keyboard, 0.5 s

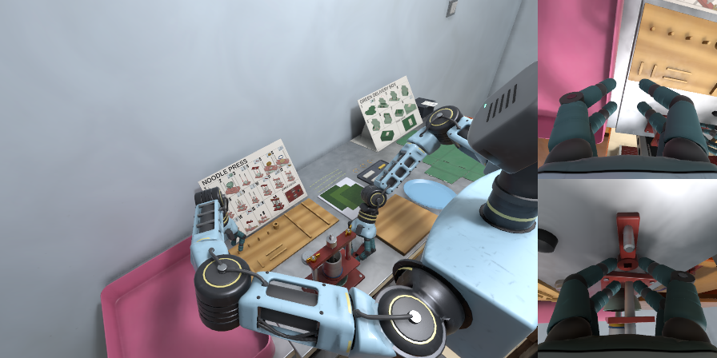R 168 807 543, -36 84 -42, 75 -1 -66, 26, tips 18 -20 131, 19 22 131, -19 16 131, -19 -18 131. L -241 657 508, 0 100 0, 70 0 71, 28, tips 18 22 131, 19 -22 131, -19 -23 131, -19 23 131. Base. Camera 832, -11 61 79, 98 17 0

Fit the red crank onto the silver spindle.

R> z2 thumb 0 -1 0 middle 0 -6 0 ring 0 6 0
